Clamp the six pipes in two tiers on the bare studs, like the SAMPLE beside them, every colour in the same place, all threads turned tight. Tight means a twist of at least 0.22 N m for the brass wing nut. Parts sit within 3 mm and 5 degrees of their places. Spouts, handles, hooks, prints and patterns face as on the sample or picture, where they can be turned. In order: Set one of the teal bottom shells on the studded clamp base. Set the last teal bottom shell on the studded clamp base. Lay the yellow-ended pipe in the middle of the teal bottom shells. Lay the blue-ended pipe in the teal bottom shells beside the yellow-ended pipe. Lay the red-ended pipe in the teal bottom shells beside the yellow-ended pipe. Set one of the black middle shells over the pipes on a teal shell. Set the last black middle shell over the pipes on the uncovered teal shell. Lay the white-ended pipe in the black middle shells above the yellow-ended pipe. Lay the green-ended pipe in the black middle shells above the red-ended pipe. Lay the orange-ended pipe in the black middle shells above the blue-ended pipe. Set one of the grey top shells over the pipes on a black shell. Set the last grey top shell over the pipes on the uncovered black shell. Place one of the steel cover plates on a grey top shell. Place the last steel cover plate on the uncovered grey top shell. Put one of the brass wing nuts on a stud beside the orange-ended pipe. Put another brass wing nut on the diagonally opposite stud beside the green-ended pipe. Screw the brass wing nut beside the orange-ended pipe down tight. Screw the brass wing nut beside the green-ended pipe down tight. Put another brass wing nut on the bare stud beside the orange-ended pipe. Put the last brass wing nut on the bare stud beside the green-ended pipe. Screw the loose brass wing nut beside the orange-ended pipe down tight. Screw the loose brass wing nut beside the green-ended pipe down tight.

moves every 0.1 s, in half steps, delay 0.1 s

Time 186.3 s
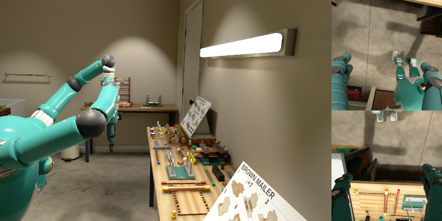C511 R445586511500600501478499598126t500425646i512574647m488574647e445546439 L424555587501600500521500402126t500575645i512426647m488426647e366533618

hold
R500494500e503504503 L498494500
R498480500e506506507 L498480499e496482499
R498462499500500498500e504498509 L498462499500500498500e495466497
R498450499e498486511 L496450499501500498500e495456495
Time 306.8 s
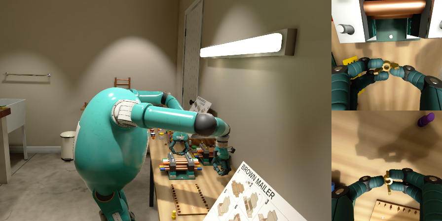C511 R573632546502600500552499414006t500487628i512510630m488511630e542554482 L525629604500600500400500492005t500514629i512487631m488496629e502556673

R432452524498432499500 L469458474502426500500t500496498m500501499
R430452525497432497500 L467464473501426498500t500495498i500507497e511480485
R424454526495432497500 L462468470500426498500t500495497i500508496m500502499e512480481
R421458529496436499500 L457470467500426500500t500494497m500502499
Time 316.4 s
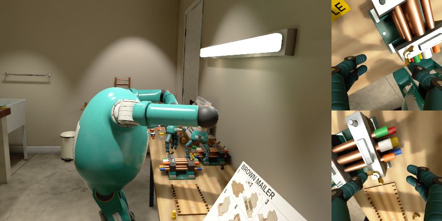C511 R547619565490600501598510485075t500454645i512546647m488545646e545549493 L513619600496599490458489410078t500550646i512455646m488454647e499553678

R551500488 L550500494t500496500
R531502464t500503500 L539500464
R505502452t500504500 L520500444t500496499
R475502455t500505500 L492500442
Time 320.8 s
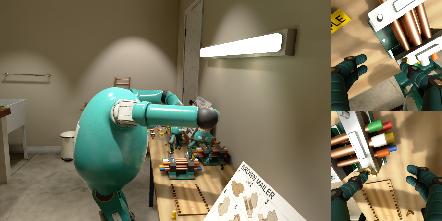C511 R550620562489599497599511490073t500455645i512546647m488545646e545549492 L518618596493599492455490411062t500533643i512455646m488454647e503553672

R492504535 Lt500549494
Lt500549494
Lt500549494
hold
Rt500478498
L511506469
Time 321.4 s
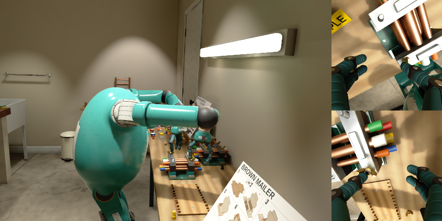C511 R550620562489599497599511490074t500455645i512546647m488545646e545549492 L518618596493599492455490411063t500534643i512455646m488454647e503553672

hold
hold
hold
Rt500479498
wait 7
Rt500480498
hold
hold
R481500515e498492492 L521504493
R475494498 L530500515
R477482491 L524486513
R485476489 L512470499t500531492
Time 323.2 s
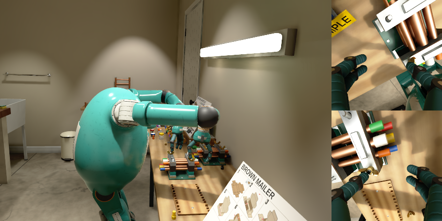C511 R549619561490599500599510489072t500456645i512546647m488545646e544548489 L520619600493599492455489411080t500551645i512455646m488454647e501553675

R501482487t500505501 L502474489t500523493
R503496493t500515502 Lt500488503
Rt500516502 L500502502500498500500t500471507
Lt500471506
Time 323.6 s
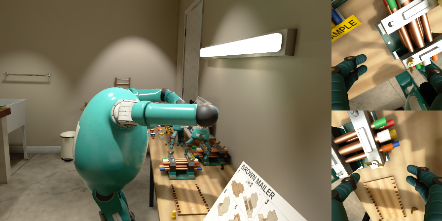C511 R547615559490599501598510485085t500444645i512546647m488545646e543546487 L521614599496599491457490410106t500577639i512455646m488454647e500551676

Lt500481502
hold
hold
R500504500 L500504500
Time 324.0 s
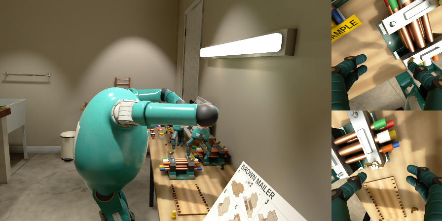C511 R547615560490599501598510485076t500453646i512546647m488545646e543546487 L522614600496599491457490410076t500548645i512455646m488454647e500551676

hold
hold
hold
R499484496t500504497i500491491m500491490 L500484502t500495496i500510489m500509491
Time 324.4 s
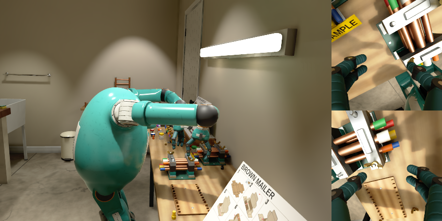C511 R547616560490599501598510485076t500453646i512546647m488545646e543546487 L522615600496599491457490410075t500547645i512455646m488454647e500551676

R502468491t500508492i500488486m500488486 L498468511t500491490i500514484m500512486
R509466469500504498500t500508491i500488485m500488485 L494462534500496500500t500490488i500512486m500512485
R515478441498512499500t500509489i500490491m500490492 L488470560502488501500t500488488i500510493m500510491
R520498413498522499500t500510490i500489496m500489496 L484488590502480501500t500491493i500509498m500510496e435478565
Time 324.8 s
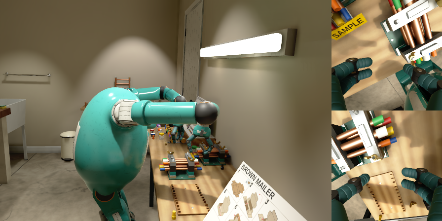C511 R548610557490600501598510484056t500460639i512533634m488533634e542543484 L521609603496599491458490410054t500538637i512468633m488467634e498547679

R526520393497532497500t500508493i500490499m500490499 L479508612502474501500t500494496i500504499m500503499e415484576
R529534386497540495500t500506497i500489500m500489500 L477520619505468503500t500496499i500504500m500505500
R529540386497544495500t500504499i500495500m500495500 L477528619507464503500t500495500i500502500m500503500
R529544386497544495500t500506500i500495500m500495500e443494431 L479530618506460501500t500503502i500503499m500504499
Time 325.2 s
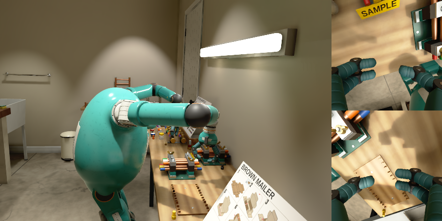C511 R554614532494600501591506458033t500471630i512521631m488520631e532542466 L516610629497600493480492402037t500529629i512475631m488474631e481544694

R527550387497544495500t500507500e445494441 L477532619506458501500t500498499i500505499m500505499
R528554391497544495500t500505500e449498450 L477532619506458501500t500499499i500501499m500501499
R527562395499540494500t500504500 L477534619504458501500t500494497i500502499m500502499
R524566410499530494500t500504500 L479532618506460501500t500497500i500498500m500498500
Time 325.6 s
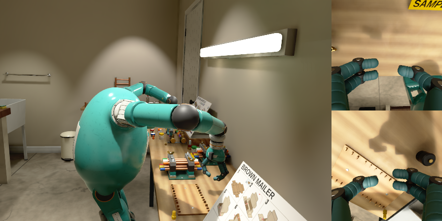C511 R560625507498600501572502430023t500478630i512517631m488517631e520541453 L511617655498600496512496401031t500527629i512478630m488478630e459542704

R517572426499520496500t500501499i500499499m500499499 L478538616506460501500
R512560454500510498500t500503498i500497499m500497499 L480542614504464499500i500498501m500498501
R506544480t500501500i500499500m500499500 L479546612504468499500
R501524496t500503499i500498499m500498499 L480554599504476499500
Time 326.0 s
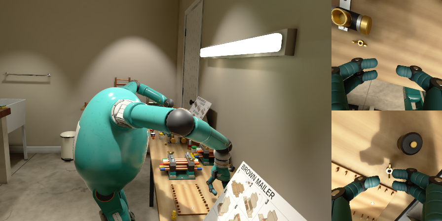C511 R563639494500600501562500422018t500480629i512516630m488516630e516544448 L507625680499600498540499408030t500524629i512477630m488477630e444541707

Rt500501501i500501501m500502501 L484562580504482499500
L489556548
L495542522
Ri500501500 L499524506e508504500
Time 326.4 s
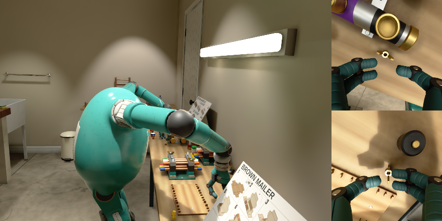C511 R563640493500600500563500422018t500482629i512516631m488517631e516546449 L504637695500600500549500413031t500524629i512477631m488476630e440543707

L500508500
hold
hold
hold
hold
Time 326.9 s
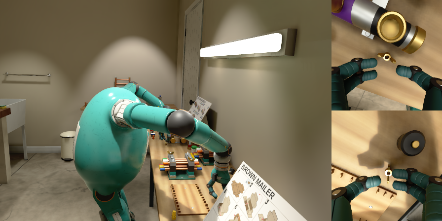C511 R563640493500600500563500422018t500482630i512517631m488517631e516546449 L504639696500600500549500413031t500524629i512477631m488476630e441544707

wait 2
R500500502
hold
R500500500500502500500
hold
L502502501
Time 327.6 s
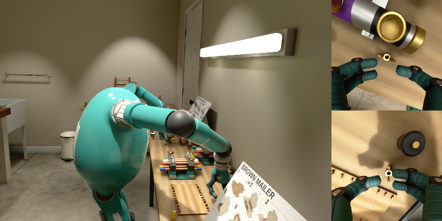C511 R563640494500600500562500421018t500482630i512517631m488517631e516546449 L504639696500600500549500413031t500524629i512477631m488476630e441544707

R500510498500510500500 L514510507500498500500
R499520496498518500500 L524518513500496500500
R499528496498512500500 L517528510
R500530500500504500500 L507532504
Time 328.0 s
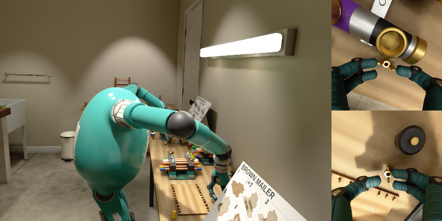C511 R563643493500600500555500417018t500482630i512517631m488517631e517547449 L507642697500600500551500414031t500524629i512477631m488476630e443546707

R500528500 L500528500
R500522500 L498520499
R500512500 L500512500
hold
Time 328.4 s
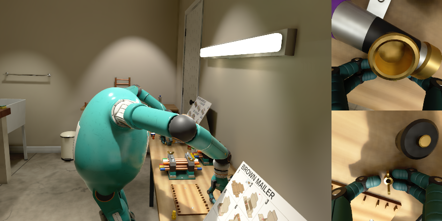C511 R563648493500600500555500416018t500482630i512517631m488517631e518550450 L507647697500600500551500414031t500524629i512477631m488476630e445549707

L500500500
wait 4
L500498502
hold
hold
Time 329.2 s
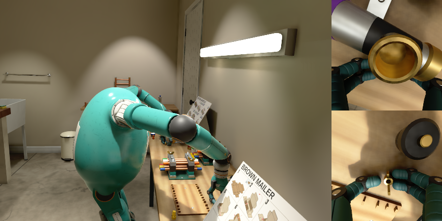C511 R563649493500600500555500416018t500482630i512517630m488517631e518550450 L508648698500600500551500414031t500524629i512477631m488476630e445549707

hold
R500502500t500505500i500495500m500495500 Lt500495500i500505500m500505500
L500502500
Rt500505500i500495500m500495500 Lt500495500i500505500m500505500
Rt500504500i500495500m500495500 Lt500497500i500505500m500505500
Rt500498500i500495500m500499500 Li500505500m500505500
